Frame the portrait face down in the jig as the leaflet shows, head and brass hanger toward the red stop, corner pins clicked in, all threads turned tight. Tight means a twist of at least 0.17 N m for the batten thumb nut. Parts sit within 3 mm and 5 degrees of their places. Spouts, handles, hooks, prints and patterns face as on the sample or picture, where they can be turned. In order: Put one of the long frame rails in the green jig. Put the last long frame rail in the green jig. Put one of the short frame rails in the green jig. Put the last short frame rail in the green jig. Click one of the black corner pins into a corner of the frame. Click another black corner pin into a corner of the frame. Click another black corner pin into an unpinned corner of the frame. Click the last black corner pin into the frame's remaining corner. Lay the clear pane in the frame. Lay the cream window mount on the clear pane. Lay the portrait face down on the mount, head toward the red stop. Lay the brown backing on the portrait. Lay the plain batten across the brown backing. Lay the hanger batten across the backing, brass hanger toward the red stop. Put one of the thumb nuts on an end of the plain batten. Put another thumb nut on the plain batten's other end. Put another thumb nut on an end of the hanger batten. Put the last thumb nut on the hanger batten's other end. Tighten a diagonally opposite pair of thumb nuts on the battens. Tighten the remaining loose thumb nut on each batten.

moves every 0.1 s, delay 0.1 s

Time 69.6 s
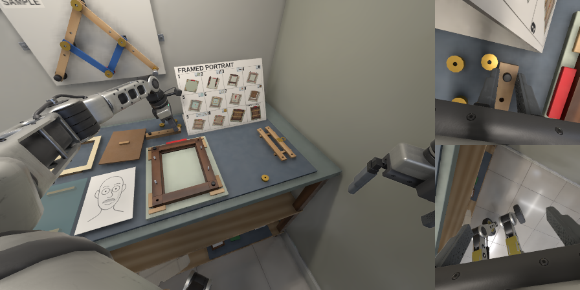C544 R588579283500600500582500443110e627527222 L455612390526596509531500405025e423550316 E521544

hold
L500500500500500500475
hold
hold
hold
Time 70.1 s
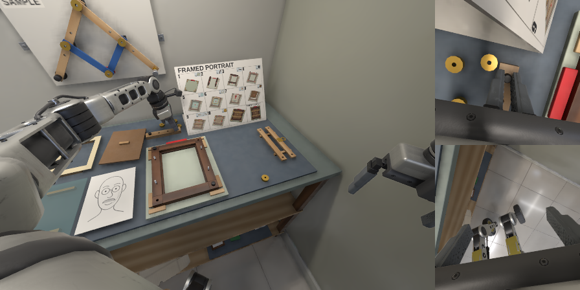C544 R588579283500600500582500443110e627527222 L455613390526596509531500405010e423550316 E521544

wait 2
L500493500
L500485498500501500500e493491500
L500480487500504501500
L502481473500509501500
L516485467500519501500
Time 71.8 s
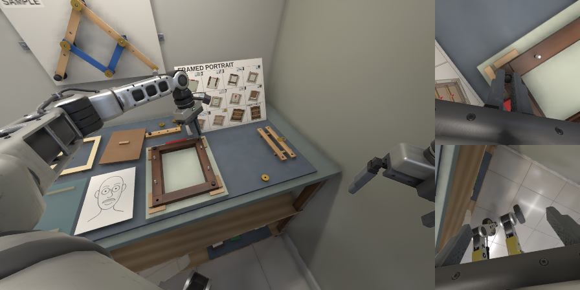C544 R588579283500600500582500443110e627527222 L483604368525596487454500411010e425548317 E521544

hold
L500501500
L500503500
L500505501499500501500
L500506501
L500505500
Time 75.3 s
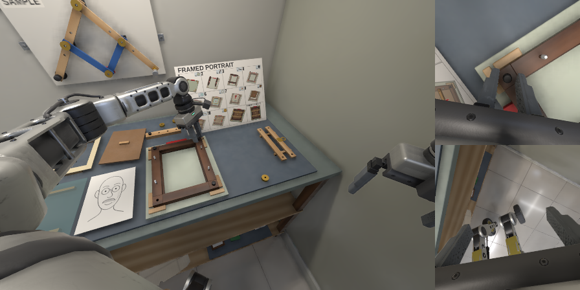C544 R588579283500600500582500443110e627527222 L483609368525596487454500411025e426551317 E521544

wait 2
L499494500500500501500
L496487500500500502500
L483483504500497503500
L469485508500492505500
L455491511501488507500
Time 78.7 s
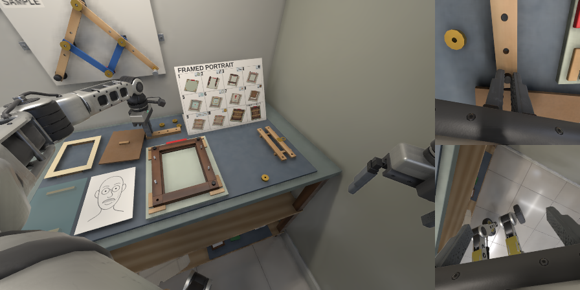C544 R588579283500600500582500443110e627527223 L427613381500600500504500400011e413547312 E521544

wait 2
R505500497500502500500 L500494500
R511500492500505500500 L500486498
R519500486500508500500 L502479489
R526500481500511500500 L504478476
R533500477500514500500 L507482462499500499500
R536499474500516500500 L509488452
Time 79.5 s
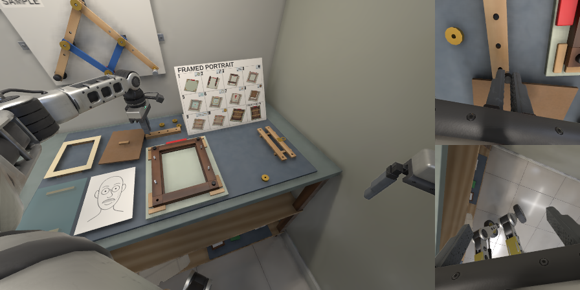C544 R596579278500600500576500435110e628528213 L428606376499600501504501400010e406544308 E521544

R534499475500515500500 L509492448
R530500479500513500500 L509492447
R522500485500510499500 L510492447
R515500490500506499500 L510492448
R507500495500503500500 L509492452
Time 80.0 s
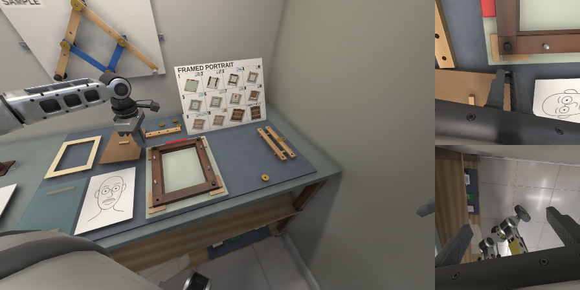C544 R612579266500600500557500418110e628530196 L433601350500600500504500400010e390538292 E521544

L508493458
L506495469
L504497479
L502499490
L501500497
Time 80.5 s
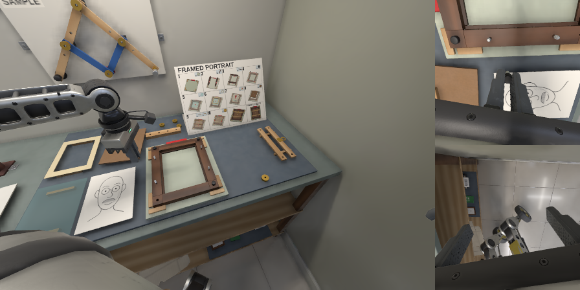C544 R614579265500600500555500416110e627530194 L436597330500600500504500400010e384532282 E521544

hold
hold
hold
B500500506
B500500518
B500500531
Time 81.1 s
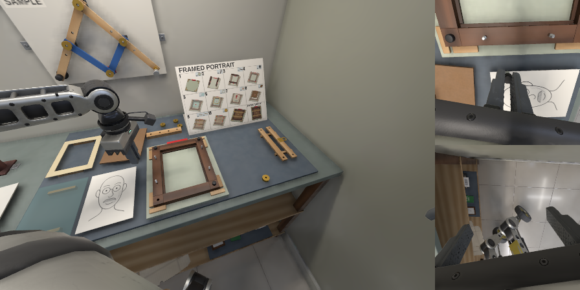C544 R614579265500600500555500416110e627530193 L437597329500600500504500400010e384532282 E521544

L499500500 B500500543
L499500499 B500500554
R499500501 L499500499 B500500563
B500500569
L499500500 B500500574
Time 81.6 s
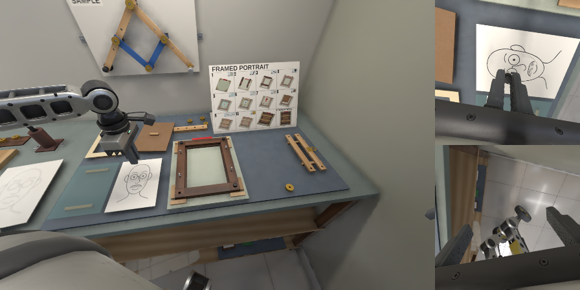C544 R614579265500600500555500416110e627530191 L436597329500600500504500400010e385532284 E521544

B500500577
R500500500 B500500578
B500500577
B500500573
B500500566
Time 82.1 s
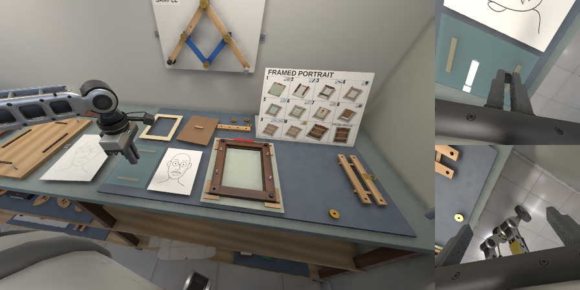C544 R614579265500600500555500416110e627530191 L436597329500600500504500400010e385532284 E521544

L500500500500500501500 B500500558
B500500549
L501500500 B500500538
R501500499 B500500525
L501500500 B500500512
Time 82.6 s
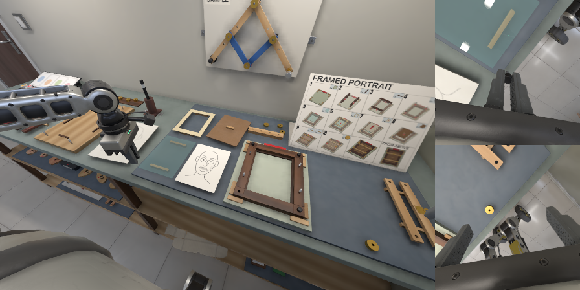C544 R614579265500600500555500416110e627530193 L436597329500600500504500400010e384532282 E521544

R501500499 L502500501
L501500501
hold
hold
L500500500 E496501
E476504
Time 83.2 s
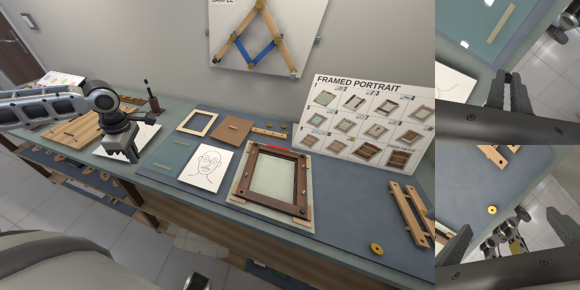C544 R614579265500600500555500416110e627530194 L437597329500600500504500400010e384532282 E521544

E447508
E420512
E411514
E425512
hold
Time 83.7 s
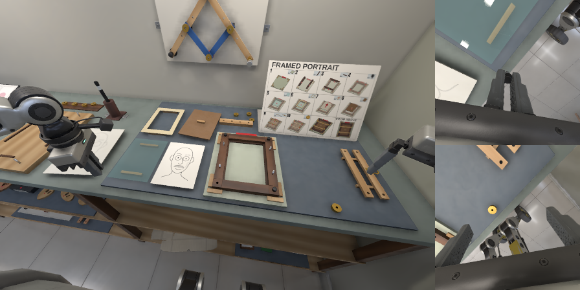C547 R599578294500600500575500434110e631529230 L411596309500600500531500405010e373531248 E506546

hold
hold
hold
hold
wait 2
L500492500
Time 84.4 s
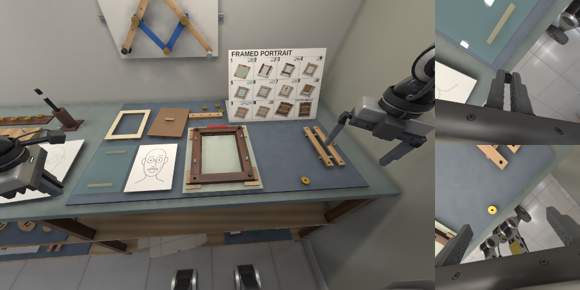C548 R587577309500600500585500447110e629528251 L399596294500600500546500411010e371531228 E497548

L502485500500501500500
L514484502500508500500
L528487505500516500500
L542495508500524500500
L550503510500529500500
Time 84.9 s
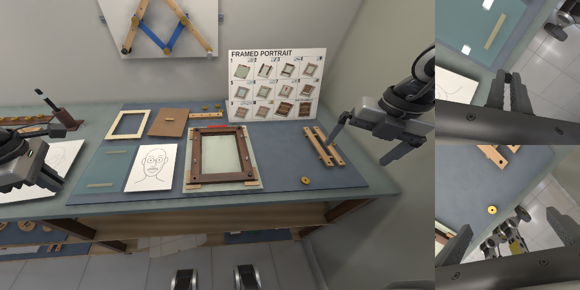C548 R587577309500600500585500447110e629528251 L405590294500600500535500406010e371532231 E497548

L554507510500532500500
L555507510500532500500
L555506510500531499500
L554506510500531499500e523516548
L554506511500532500500e527514548
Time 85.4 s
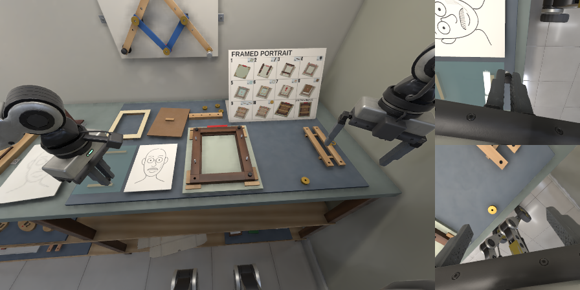C548 R587577309500600500585500447110e629528251 L433592300500600500479500402010e378543254 E497548

L554507511500532500500e533514547
L554507510500531500500e536514543
L554507510501531499500e539509540
L554506510501531499500e542507537
L553506510500531500500
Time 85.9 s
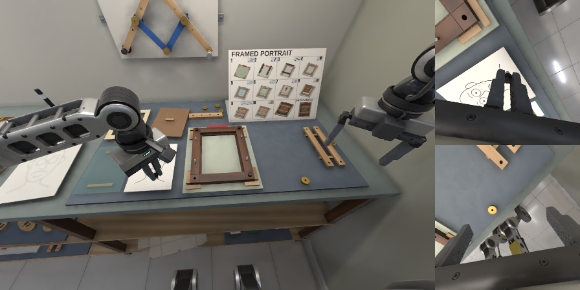C548 R587577309500600500585500447110e629528251 L462596305499600500428500430010e396549278 E497548

L549507508500528500500
L541510507500523499500
L524514504501514499500
L508515502
L500510500
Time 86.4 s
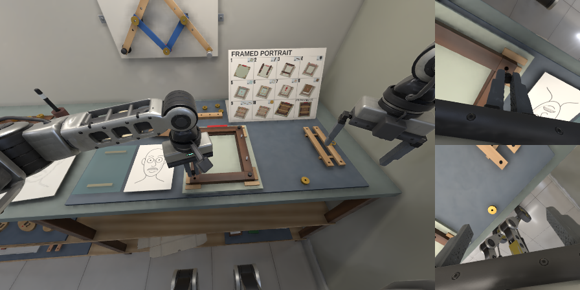C548 R587577309500600500585500447110e629528251 L485601309499600500405500468010e415552291 E497548

L499504500
hold
hold
hold
L499501501499500500500
L498503502
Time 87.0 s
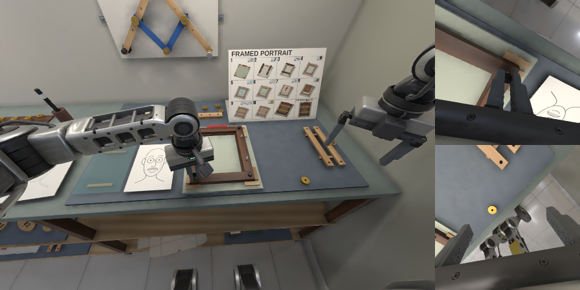C548 R587577309500600500585500447110e629528251 L485603309500600501405500469010e415554290 E497548

L498505502499500501500
L499506500
L500506499
L500506499
L500508499
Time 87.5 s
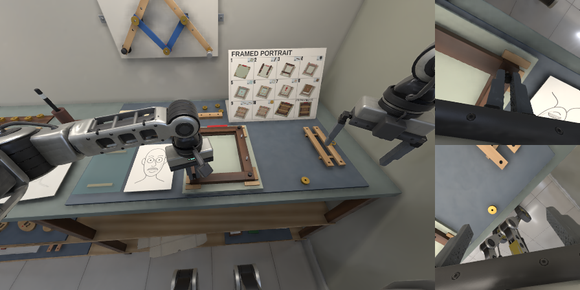C548 R587577309500600500585500447110e629528251 L484605310499600500405499469010e415554290 E497548

L499509499
L499511499499500500500
L499510499
L499512499
L498515499
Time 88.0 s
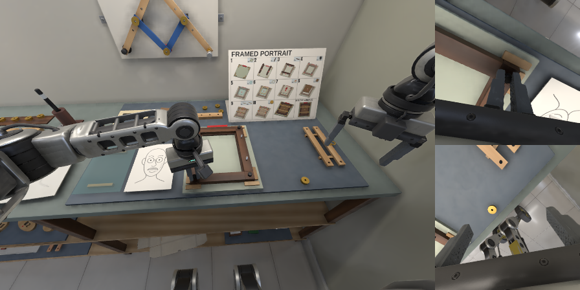C548 R587577309500600500585500447110e629528251 L484607310499600500405499469010e415555290 E497548

L498517498
L498518498
L498520498
L498521498
L498521498
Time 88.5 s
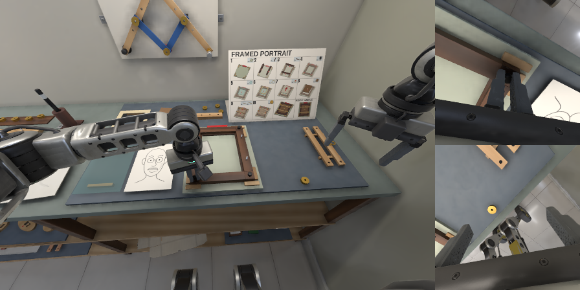C548 R587577309500600500585500447110e629528251 L484608310500600500405500469009e415556290 E497548

R500501502 L500501501499500500500
L500501500
L500501500
hold
hold
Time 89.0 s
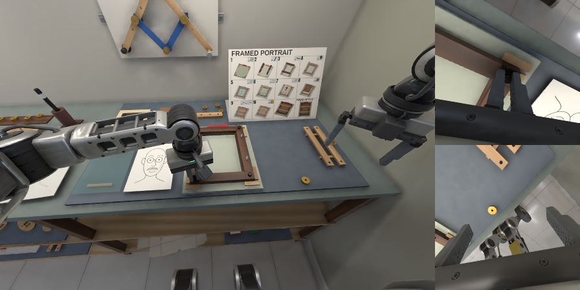C548 R588577309500600500585500447110e629528251 L484608310500600499405500469010e415556289 E497548

hold
L500501499500500501515
hold
hold
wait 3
L500493500499500500540
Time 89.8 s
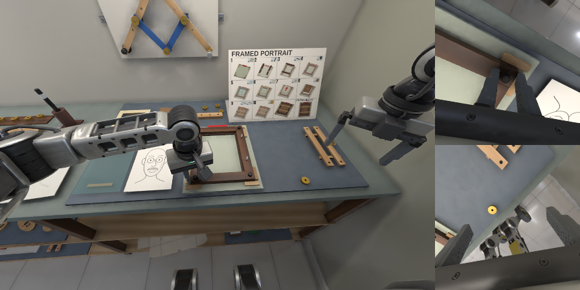C548 R588577309500600500585500447110e629528251 L484608309499600500405499469025e415556290 E497548

L499485501500499499540
L494477509503497499540
L486476518507494500500
L476485530512489500500
L467496539516484499500
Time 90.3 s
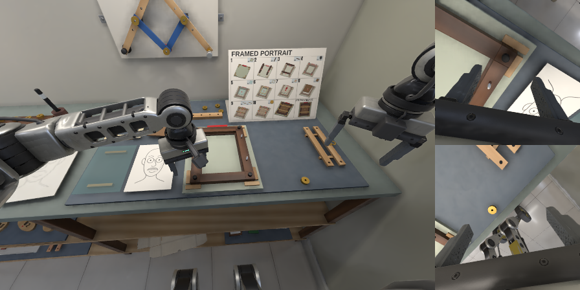C548 R587577309500600500585500447110e629528251 L480599315499600506407502463074e413552290 E497548

L460501543519482497500
L458502542521481496500
L455501537522480495500
L452500530524479492500
L448500518527478489500
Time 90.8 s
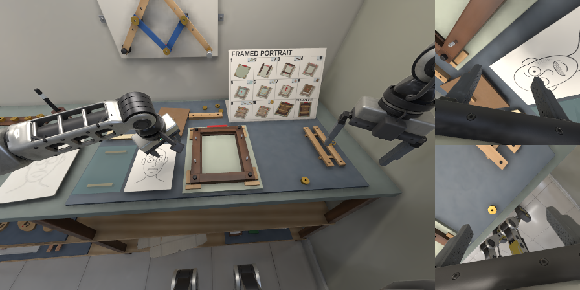C548 R587577309500600500585500447110e629528251 L458599336498591541426527438074e398551280 E497548

L447500505528478487500
L450499489527480486500
L454498476525483485500
L460497466523486485500
L465497461521488486500
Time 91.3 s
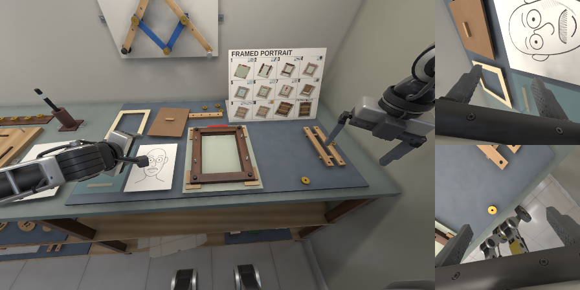C548 R588577309500600500585500447110e629528251 L432599332496563578462571441074e379551250 E497548

L468497459519491487500
L470498457518492487500
L472498455517493487500
L475498455516495487500
L479500461514496489500
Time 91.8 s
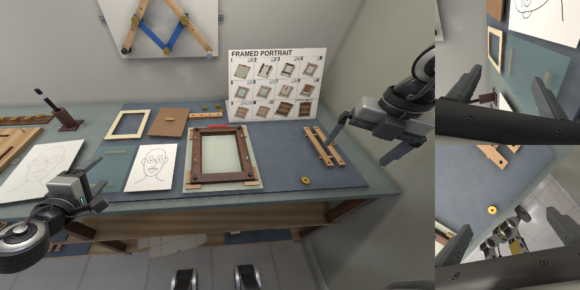C548 R588577309500600500585500447110e629528251 L416598309495535593490593464074e372536226 E497548

L483503469511497491500
L491508483507498494500
L497513494
L500510500
hold
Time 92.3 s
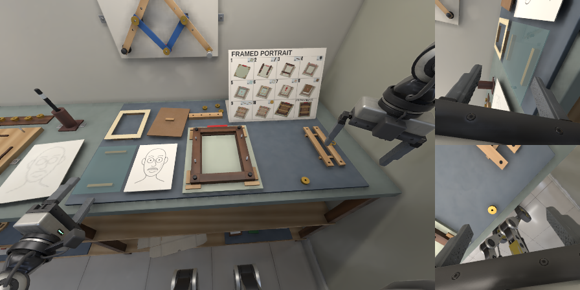C548 R587577309500600500585500447110e629528251 L410602297495523597502597477074e371533224 E497548

hold
hold
L500503505
L500506510501500501500
L499505512
L499503511
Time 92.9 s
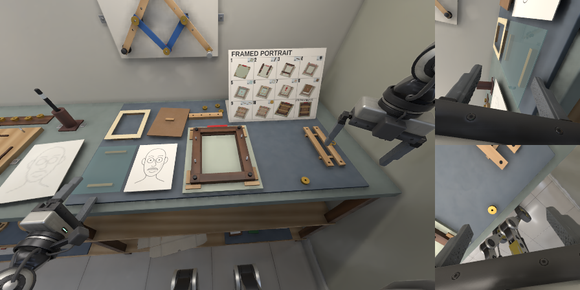C548 R587577309500600500585500447110e629528251 L410603300495523597501597477074e372536225 E497548

L500501511
L500500510
L499500507
hold
hold
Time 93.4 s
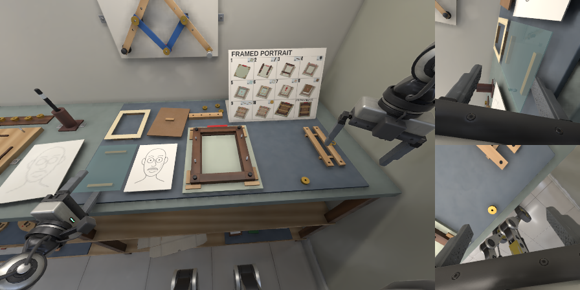C548 R587577309500600500585500447110e629528251 L409604305494522597501597478074e372538226 E497548

L500500500500500500460
L500500500500500500460
L500500500500500500460
L500500500500500500460
hold
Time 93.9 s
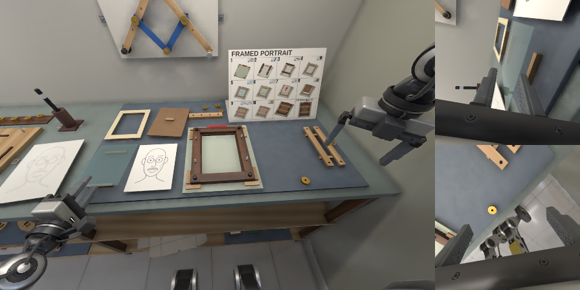C548 R587577309500600500585500447110e629528251 L409604305494522597501597478016e372538226 E497548

hold
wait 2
L500493500
L501485501
L509479508499500500500
L520478517498500500500
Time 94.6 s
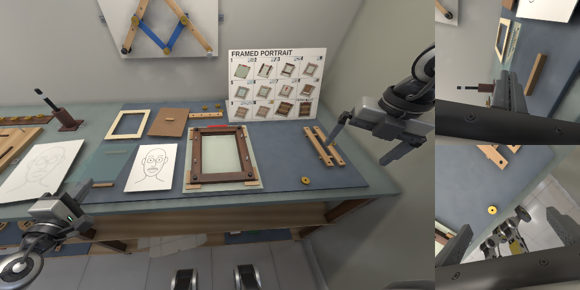C548 R588577309500600500585500447110e629528251 L410601305494523597501597477000e372535225 E497548

L530481527497500500500
L538486532496500499500
L542488534496501499500e507535528
L543488532496501500500e512536536
L544488530496500500500
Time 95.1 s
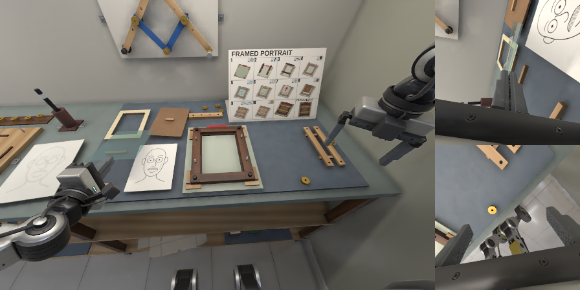C548 R588577309500600500585500447110e629528251 L426592318495529596502596472000e373545232 E497548

L545488527495500500500
L547487523495500500500
L549487519495500500500
L551488514495500499500e538524548
L553488508495501499500e543519547
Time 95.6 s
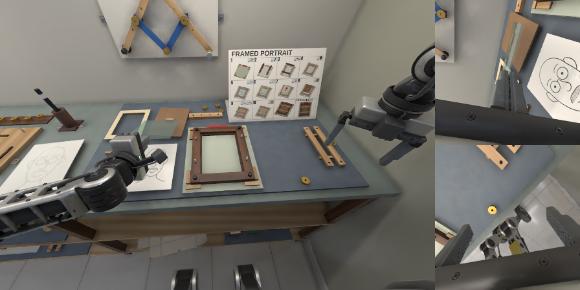C548 R588577309500600500585500447110e629528251 L451585332495537593502593463000e386563256 E497548

L554489501495501500500
L554490495495500500500
L553491489495500499500
L552491485495500499500
L551491481495500499500e557505524
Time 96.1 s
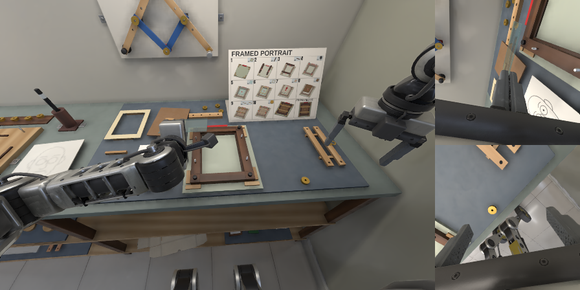C548 R587577309500600500585500447110e629528251 L479580332495546589503589454000e412573277 E497548

L550492479495500500500
L545495479496501500500e554510506
L538498482497501499500e555533480
L522506489498500499500e538538468
L507513496e514524476
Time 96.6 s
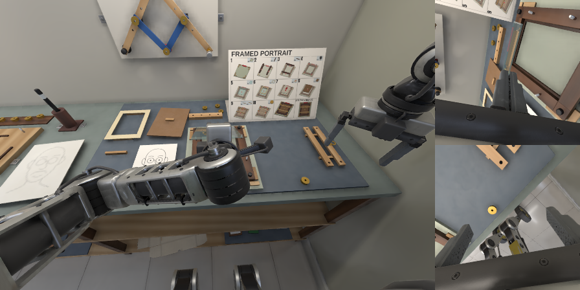C548 R587577309500600500585500447110e629528251 L503576321496553585503585447000e442580281 E497548

L500511500500500500500e499508490
hold
hold
hold
L501501500500500501500
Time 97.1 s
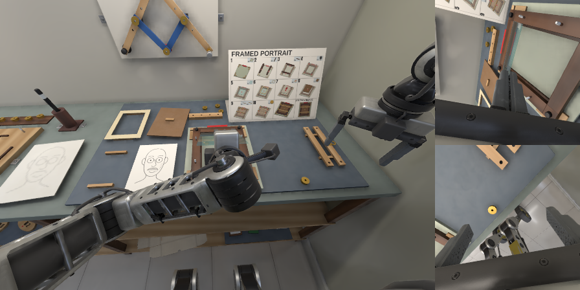C548 R587577309500600500585500447110e629528251 L505580320496554584503584446000e445587275 E497548

L501502501500500503500
L502504501501499504500
L502505501501499504500
L502507501
L501509502501500499500
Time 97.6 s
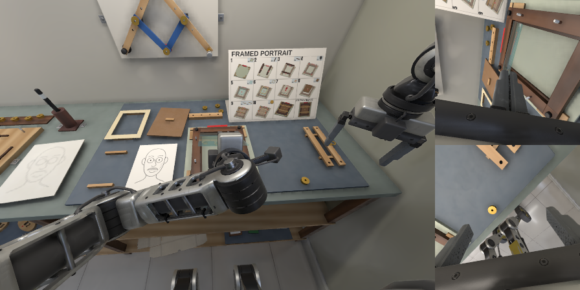C548 R587577309500600500585500447110e629528251 L506582321492554584499584446000e446586275 E497548

L498511503502500497500
L496511503503500496500
L497509503503500497500
L498506503503500499500
L500503502
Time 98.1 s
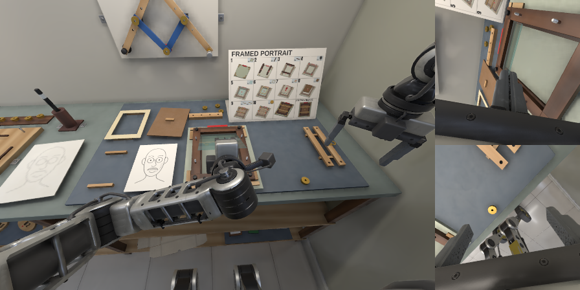C548 R588577309500600500585500447110e629528251 L505587322494550586503586450000e442588273 E497548

L500501501
hold
hold
L500500500500500500528
hold
hold
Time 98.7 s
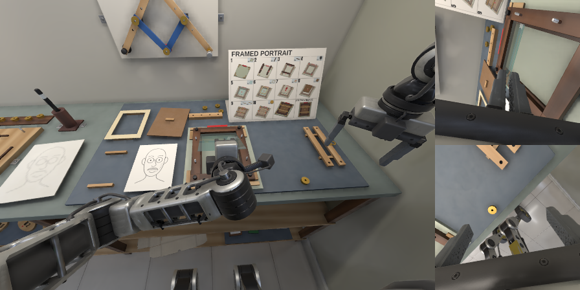C548 R588577309500600500585500447110e629528251 L505588322494550587503587451022e442588272 E497548

hold
L500502501498500500500
L500506501495500500500
L500512500490500499500
L500517498485500499500
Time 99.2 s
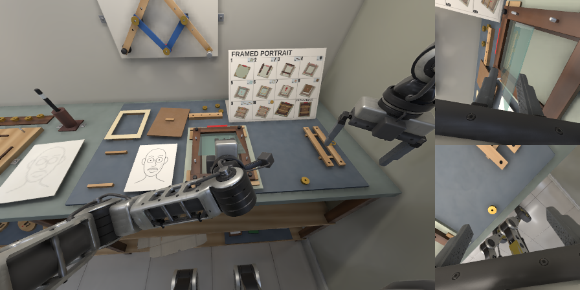C548 R587577309500600500585500447110e629528251 L505590323494554584503584446028e442589272 E497548

L500520496480500499500
L500523495476500499500
L500524495475500498500
L500522495476500498500
L501518496481500499500
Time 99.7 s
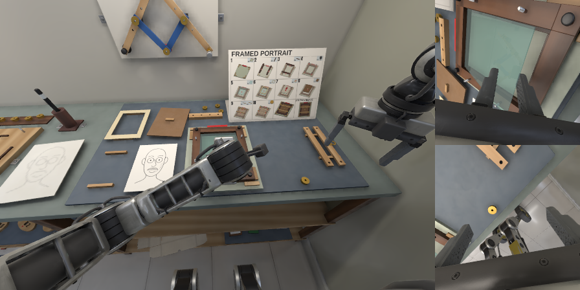C548 R587577309500600500585500447110e629528251 L505601320496582556505557418028e446590270 E497548

L501513498486500499500
L500508498492500499500
L500503497497500500500
L500501495
L500501494
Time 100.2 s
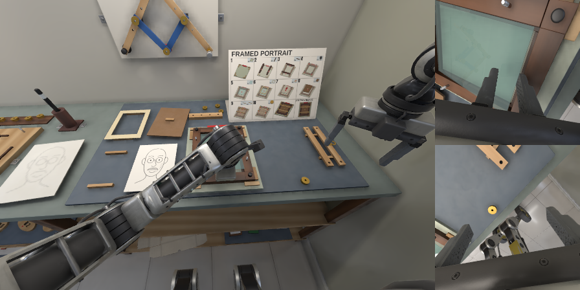C548 R588577309500600500585500447110e629528251 L505606319497591541505541409028e450590270 E497548

L500501495
hold
hold
hold
L500493498
L499486497e492488516
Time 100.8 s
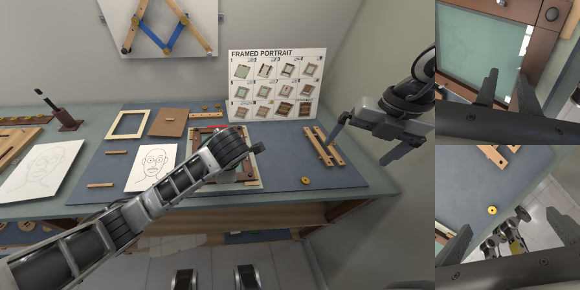C548 R588577309500600500585500447110e629528251 L505606318497591541505541409028e449591269 E497548

L489482502499500500500e476477529
L474484509497500500500e464474529
L462490515495500499500e455474521
L455496520494500499500e448472515
L451499522494500499500e446469510
